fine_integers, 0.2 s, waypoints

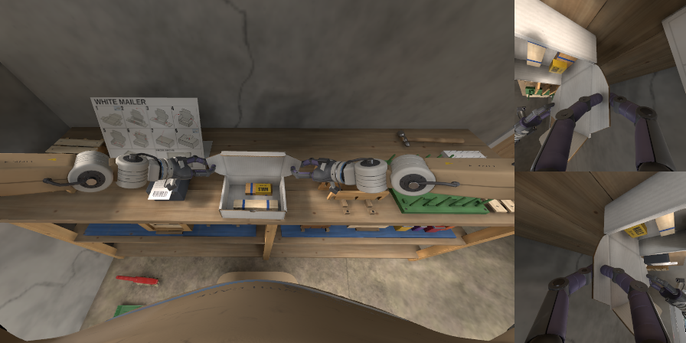R 474 -135 152, 57 60 -56, -73 69 0, 1, tips 0 -10 146, 0 8 146. L 480 162 152, 54 -63 -56, 76 65 0, 3, tips 0 16 146, 0 -4 146. Base. Head 0 52. Camera 93 0 619, 61 0 -79, 0 -100 0
47404,-13515,15186,-8724,20250,4576,93,0,-999,14597,0,754,14569,47995,16150,15168,9272,20081,-4876,297,0,1579,14603,0,-378,14581,0,0,0,-5,9093

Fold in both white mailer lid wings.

46419,-12724,15184,-6795,20578,3685,0,0,215,14036,0,-576,13930,46913,15360,15063,7349,20445,-3983,0,0,379,14103,0,953,13910,-1,-3,0,-14,9091
